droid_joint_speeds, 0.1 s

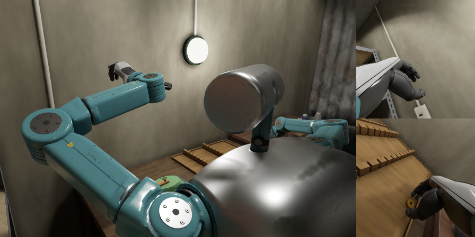R joints 90 81 -95 66 111 -43 -27, 509 -615 33, 0 0 -100, 100 5 0, 34, tips 15 22 124, 24 71 126, 6 72 125. L joints 123 31 -80 112 24 -93 90, 590 110 470, 84 -1 -55, -53 -23 -81, 31, tips 15 -24 125, 24 -70 125, 6 -70 125. Torso joints 266. Base. Camera -218 432 614, 78 -55 -30, -58 -82 0

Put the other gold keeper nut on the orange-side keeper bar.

[-0.09, -0.04, -0.01, -0.06, 0.08, 0.08, -0.07, 0.73, 0.000, 0.000, 0.000, 0.000, -0.017, 0.000, 0.000, -0.009, 0.000, 0.00, 0.00, 0.00, 0.00, 0.00, 0.01, 0.00, 0.67, 0.000, 0.000, 0.000, 0.000, 0.000, 0.000, 0.000, 0.000, 0.000, 0.000, 0.000, 0.000, 0.00]
